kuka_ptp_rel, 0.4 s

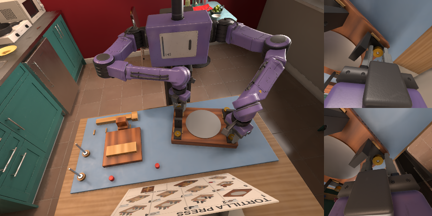R joints 94 25 83 110 60 101 -89, 403 -13 71, -1 0 -100, -61 -79 1, 39. L joints 96 37 78 79 -54 -99 -171, 590 208 71, 0 0 -100, 88 47 0, 29. Torso joints 768. Base. Camera 950 -42 709, -65 -8 -76, -1 100 -9

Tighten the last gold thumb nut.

R: PTP_REL {A1 0.01, A2 0.08, A3 -0.01, A4 0.09, A5 0.10, A6 -0.12, A7 -0.72}
R: GRIP(0.0)
L: PTP_REL {A1 0.09, A2 0.24, A3 -0.05, A4 0.42, A5 -0.02, A6 0.02, A7 -0.04}
L: GRIP(0.0)
